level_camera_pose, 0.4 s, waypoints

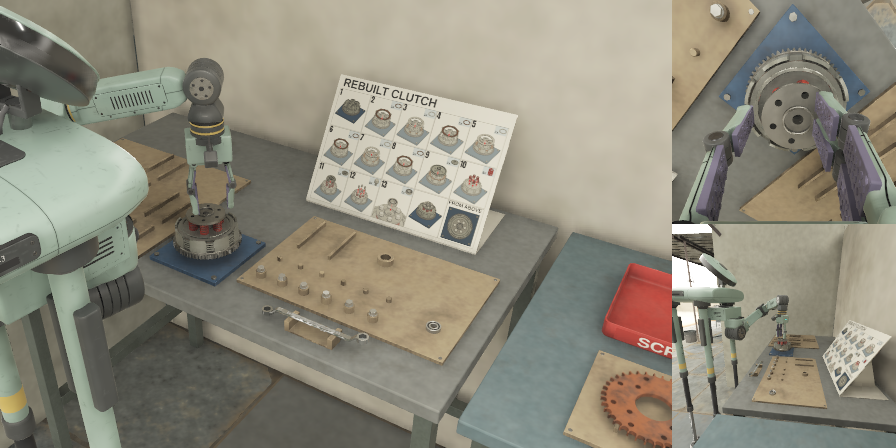R -222 729 1240, 0 100 0, -98 0 -20, 54. Base. Camera 856, 1 53 85, 100 -3 0
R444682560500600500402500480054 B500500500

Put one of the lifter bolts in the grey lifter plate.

R462686547500600500400500493020
